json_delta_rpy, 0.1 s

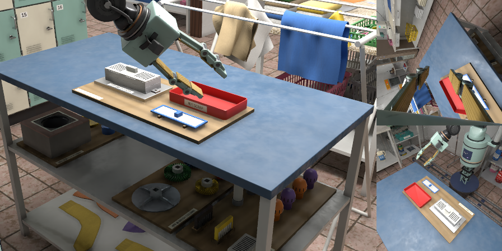R 736 -70 194, 66 -34 -67, -42 58 -70, 71. Camera -170 -772 645, 68 57 -45, 65 -76 0

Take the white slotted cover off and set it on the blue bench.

{"arm": {"position": {"x": 5.0, "y": 16.4, "z": -0.8}, "rotation": {"roll": -3.4, "pitch": 2.4, "yaw": 4.9}, "grip": 0.38}}
